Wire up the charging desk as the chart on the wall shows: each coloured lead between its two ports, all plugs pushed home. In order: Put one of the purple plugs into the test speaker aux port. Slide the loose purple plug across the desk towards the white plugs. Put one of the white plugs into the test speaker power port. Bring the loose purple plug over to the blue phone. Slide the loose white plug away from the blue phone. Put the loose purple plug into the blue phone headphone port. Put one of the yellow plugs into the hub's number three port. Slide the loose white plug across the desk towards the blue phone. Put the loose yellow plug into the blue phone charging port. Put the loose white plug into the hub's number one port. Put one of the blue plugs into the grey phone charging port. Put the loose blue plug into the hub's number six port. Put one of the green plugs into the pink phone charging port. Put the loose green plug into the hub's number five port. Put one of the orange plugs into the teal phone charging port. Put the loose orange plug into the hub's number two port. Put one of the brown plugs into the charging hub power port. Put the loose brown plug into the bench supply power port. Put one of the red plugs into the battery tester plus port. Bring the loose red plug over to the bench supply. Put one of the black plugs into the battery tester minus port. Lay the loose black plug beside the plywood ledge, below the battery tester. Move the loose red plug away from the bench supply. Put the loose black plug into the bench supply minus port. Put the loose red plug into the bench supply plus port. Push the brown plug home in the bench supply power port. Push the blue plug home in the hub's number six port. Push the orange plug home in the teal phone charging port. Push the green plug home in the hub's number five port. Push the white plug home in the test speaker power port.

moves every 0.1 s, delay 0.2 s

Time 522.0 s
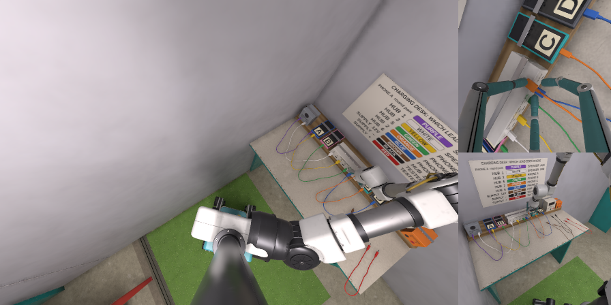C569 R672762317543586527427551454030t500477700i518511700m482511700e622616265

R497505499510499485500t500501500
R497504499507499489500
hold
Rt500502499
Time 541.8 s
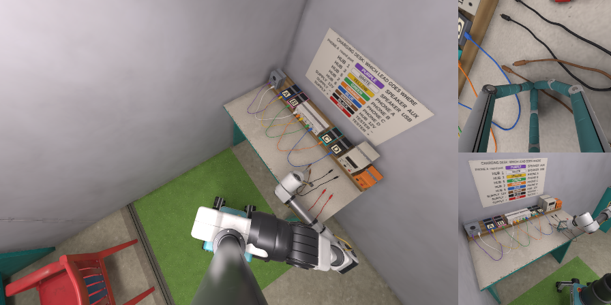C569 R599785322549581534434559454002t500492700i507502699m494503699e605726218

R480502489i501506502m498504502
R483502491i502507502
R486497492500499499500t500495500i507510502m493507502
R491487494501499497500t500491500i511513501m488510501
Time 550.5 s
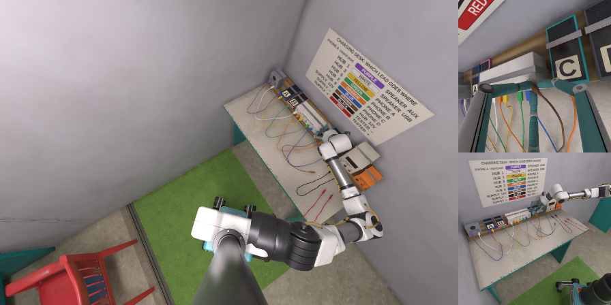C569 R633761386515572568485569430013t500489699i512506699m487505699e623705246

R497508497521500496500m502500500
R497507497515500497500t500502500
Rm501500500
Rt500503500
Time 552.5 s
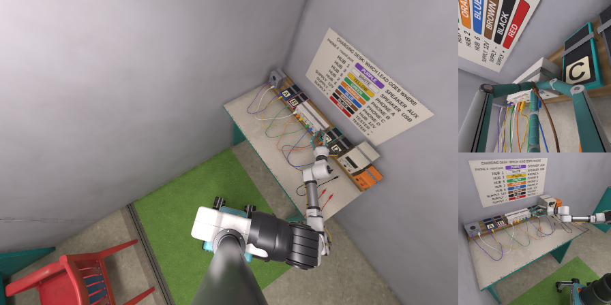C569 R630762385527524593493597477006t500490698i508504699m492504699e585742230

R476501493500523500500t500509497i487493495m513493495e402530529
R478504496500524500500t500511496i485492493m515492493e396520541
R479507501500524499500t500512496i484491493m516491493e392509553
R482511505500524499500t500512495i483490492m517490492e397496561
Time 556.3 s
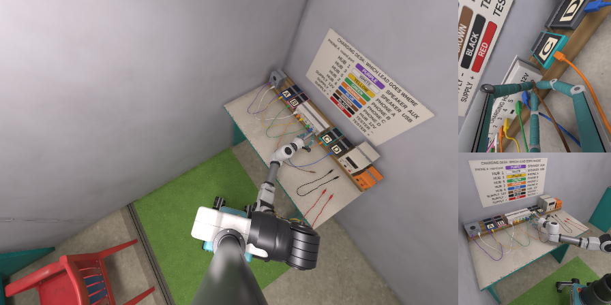C569 R625774387577530556476595482006t500491699i508505699m492505699e532748265

R504499503t500516494i479488490m522487490
Rt500516494i478487490m523486489
hold
hold
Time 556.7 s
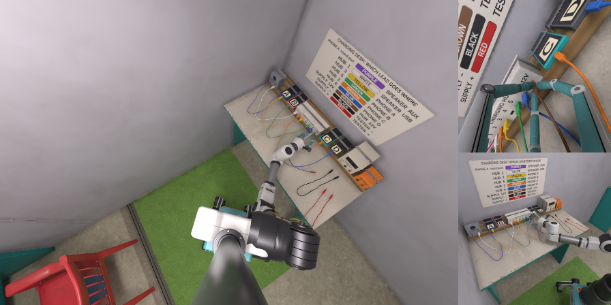C569 R626774387577530556476595482005t500492698i508505699m492505699e533748265

R503499502t500516494i477486489
R504499502t500517493m524485488
R505499503
R506500503
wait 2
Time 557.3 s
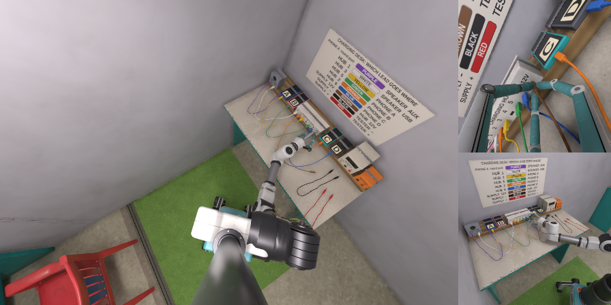C569 R627774388577530556476595482005t500493698i508506699m492506699e534748266

R504499502
hold
R504499502500501500500
hold
hold
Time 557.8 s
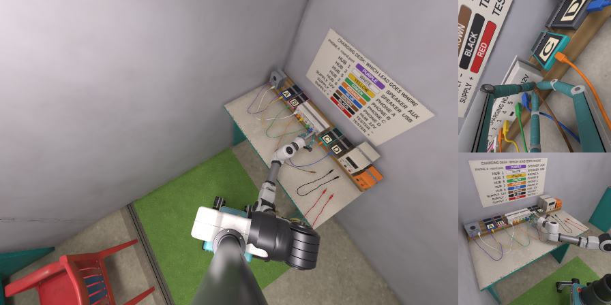C569 R627774388577530556476595482005t500493697i508506699m492506699e534748266

hold
R505499503t500517493i475484487m526483487
R507499503i474484487
R508499504
R509499504
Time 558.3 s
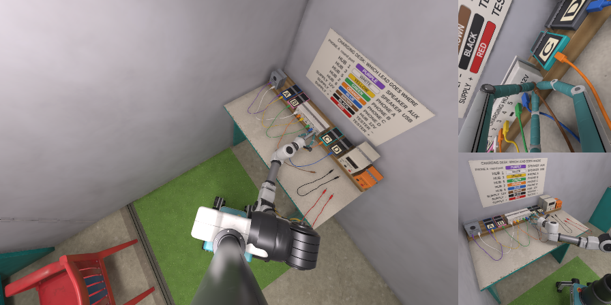C569 R628774388577531556475595482005t500493697i508506699m493507699e534748267

hold
hold
hold
R508500504t500519493i470481484m530479484
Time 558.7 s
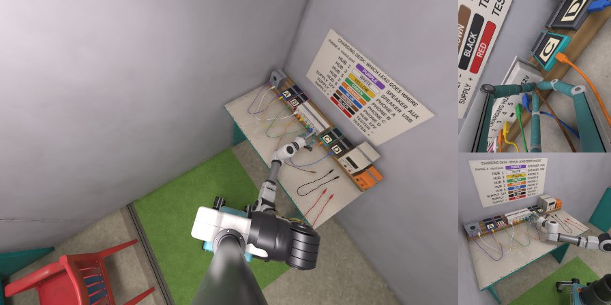C569 R629774389577531556475595482005t500495696i508506699m493507699e535748267

R509500504t500520492i469480483m531479482
R510500505m532479482
Ri468480483
hold
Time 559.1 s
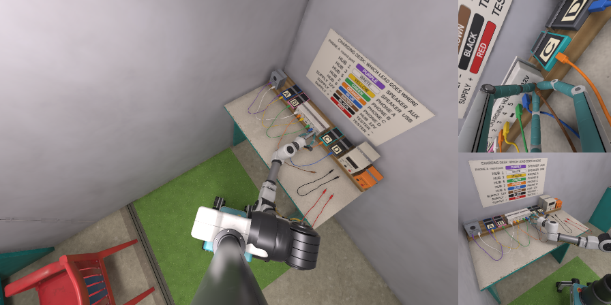C569 R629774389577531556475595482004t500496696i509506699m493508699e536748268

hold
R510500504t500520492i466479481m534476481
R511500504
R512499504t500521492i465479481m534476480
R512499504
R512499504i465478480
hold
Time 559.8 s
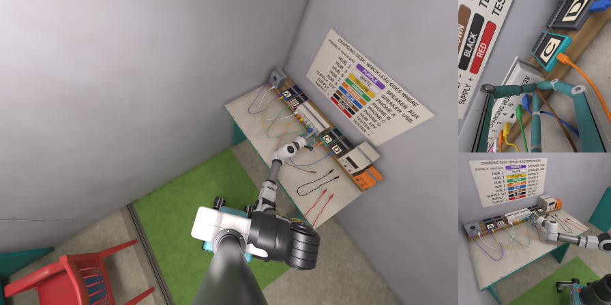C569 R630773389577531556475595482004t500497695i509507699m493509699e537748268

hold
R512500505
R512503501i467488483
R511503499
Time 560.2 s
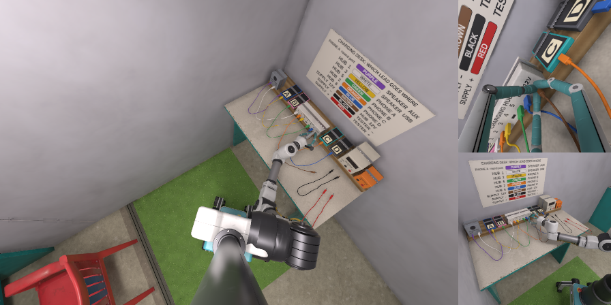C569 R630772390577530556476595482000t500502694i507496697m498505697e537748268

R512503499t500487506i500507503m494499502
Ri497506503m494498502
hold
hold
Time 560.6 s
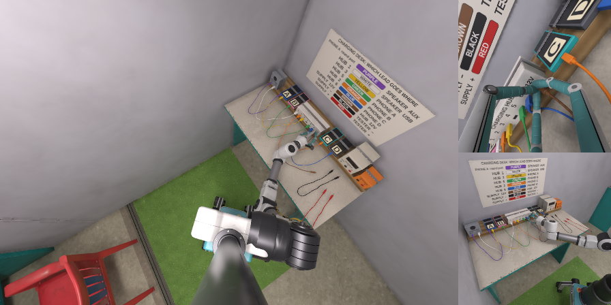C569 R631772390577530557476595482000t500500695i507496697m495507699e538748268

Ri495506502
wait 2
R507503498t500487503i508512502m494499500
R502504496i509514502m492499500
R500504496i510515502m492499500
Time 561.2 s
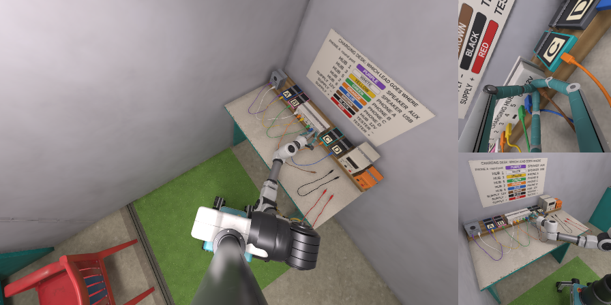C569 R631773390577530556476595482001t500498696i507495698m493508699e538748268

R497502496t500493502i503508501
R493500495502502499500t500494502i498500500
R487501494503504497500
R482502493503505496500t500496502i498497500
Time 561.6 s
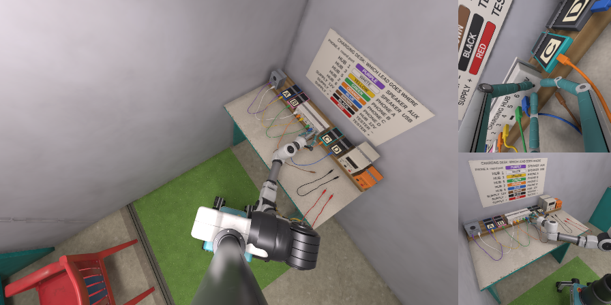C569 R629774388577530556476595482019t500488698i516511700m485507699e535748266

R480502492503505495500t500501500m500500501
R485501494502504496500i499499500m502501500
Rm503501500
R496500498
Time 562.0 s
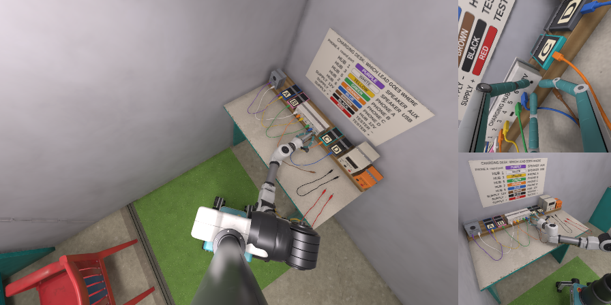C569 R623774386581525553479597486019t500484700i513508700m484507700e533749264

hold
hold
hold
R494498495497499505500t500498500i502501500m498501500e486499501
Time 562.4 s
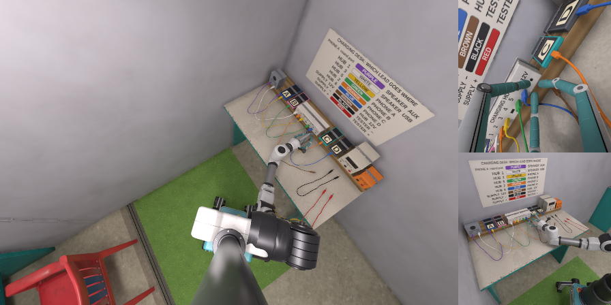C569 R622774385582524551480597487017t500485700i513507700m487508700e533749264

R488495491493497510500e475498500
R483491487490496514500i502501500e470496500
R482489486489495516500e477496501
R483488485488495516500e489498501
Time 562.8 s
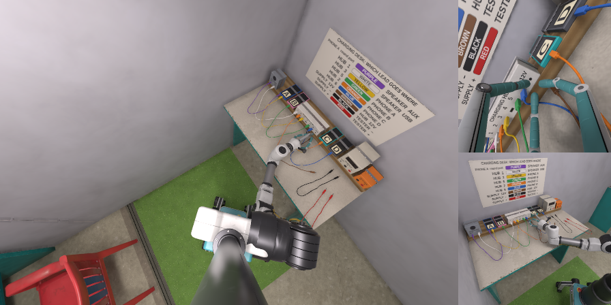C569 R620773384580531552474595483021t500483700i514508700m485509700e527748263

R484488485488494517500e501500502
R486487484487494517500e511501503
R488485484488494517500e519501506
R490485484488494516500e526501508
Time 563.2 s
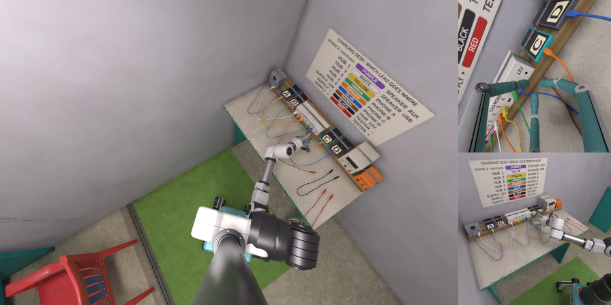C569 R615770378569552551459585469021t500483700i515508700m485509700e526748262

R491486485489495515500e528500509
R494490489492497510500e522499509
hold
hold
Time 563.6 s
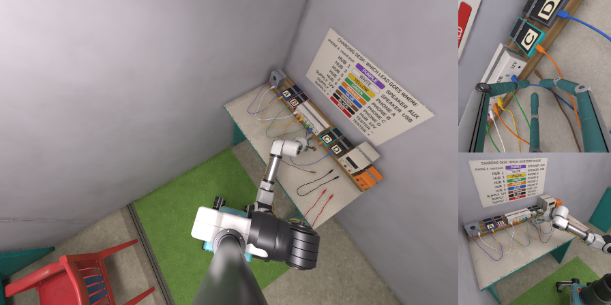C569 R611767373555569547447572455021t500483700i515508700m485509700e533749264

hold
hold
R508501507501501499500
R518502515503502497500
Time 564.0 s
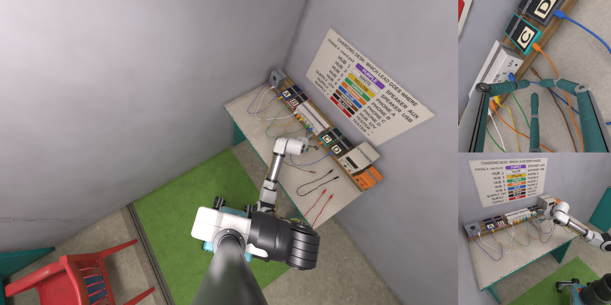C569 R610766372553572545445569453021t500483700i515508700m485509700e534749265

R531505527505504494500
R538510533506505493500
R533527528505504494500
R522542518e515498505
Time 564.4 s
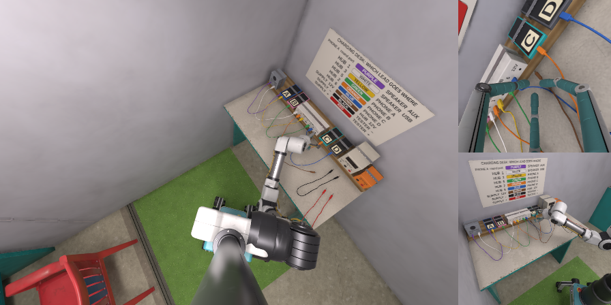C569 R617767378557569546447573457021t500483700i515508700m485509700e540747269

R510548508e507501498
R503542502e503501496
R500529500e502501497
R499517499t500503500i497498500m503498500
